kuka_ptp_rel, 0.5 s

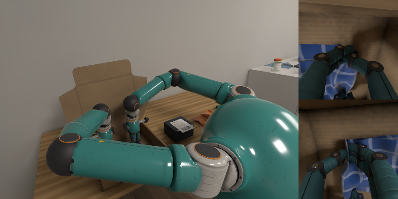R joints 134 32 -88 89 93 -85 -68, 515 50 836, 19 -10 -98, -88 43 -21, 0, tips 0 -10 147, 12 7 148, -12 7 149. L joints 128 70 -92 102 -83 71 32, 574 170 835, 18 -9 -98, 87 -44 20, 0, tips 0 -5 141, 12 3 144, -12 -7 146. Torso joints 323. Base. Camera -6 556 1362, 57 -73 -39, -81 -58 -9

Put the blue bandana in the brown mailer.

R: PTP_REL {A1 -0.29, A2 0.09, A3 -0.11, A4 -0.23, A5 -0.24, A6 0.17, A7 -0.34}
R: SET_thumb({thumb_x 0.0, thumb_y -2.3, thumb_z 1.4})
R: SET_index({index_x 0.0, index_y 2.4, index_z 0.9})
R: SET_middle({middle_x 0.0, middle_y 2.3, middle_z 1.0})
L: PTP_REL {A1 -0.24, A2 -0.60, A3 -0.03, A4 -0.65, A5 -0.14, A6 -0.18, A7 -0.07}
L: SET_thumb({thumb_x 0.0, thumb_y 2.5, thumb_z 2.0})
L: SET_index({index_x 0.0, index_y -2.7, index_z 1.8})
L: SET_middle({middle_x 0.0, middle_y -2.0, middle_z 1.0})
